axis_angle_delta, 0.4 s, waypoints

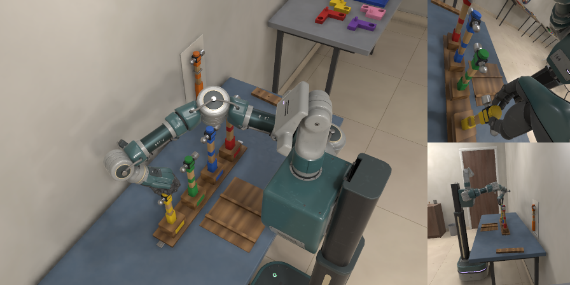R 451 126 243, -2 -3 -100, -64 -77 3, 19, tips 15 29 124, 24 62 125, 6 64 125, -10 43 56, -22 41 51. Base. Camera -132 639 1304, 40 -54 -74, -83 -55 -4

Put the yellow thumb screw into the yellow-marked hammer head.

position: 0.1 -0.1 -0.1; rotation: 0.01 0.00 -1.00 51.7; gripper: 0.4; thumb: 0.2 1.2 -0.3; index: -0.1 -0.6 -0.2; middle: 0.0 -0.5 -0.2; ring: 0.0 -0.1 0.0; little: 0.1 -0.1 0.2
base: 0.0 -0.1 0.0
